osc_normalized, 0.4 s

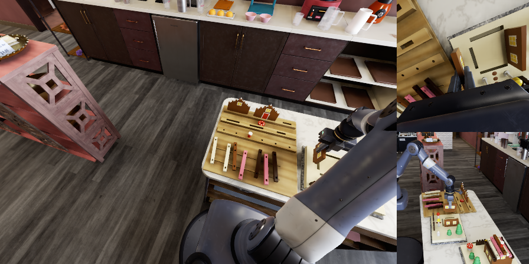R 524 -212 119, 1 1 -100, -8 -100 -1, 10. Base. Camera 8 179 752, 53 21 -82, 37 -93 0

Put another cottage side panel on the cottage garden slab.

[-0.047, -0.202, -0.115, 0.005, 0.000, 0.073, 0.86, 0.000, 0.000, 0.000]
